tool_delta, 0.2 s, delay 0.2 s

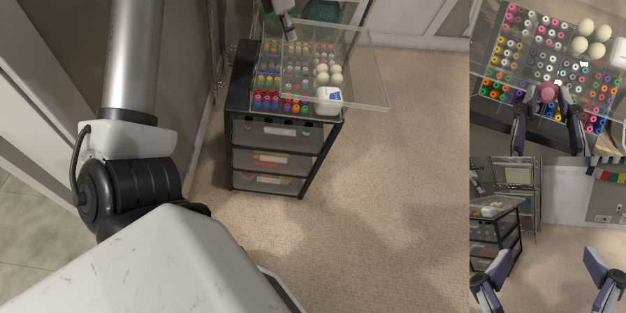R 647 393 -19, 1 7 100, 100 -8 -1, 96. L 158 397 691, 39 92 6, 14 0 -99, 31. Camera 1107, 0 83 55, 100 0 0

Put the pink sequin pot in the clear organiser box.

R500500500500500500500 L472448492494501514494
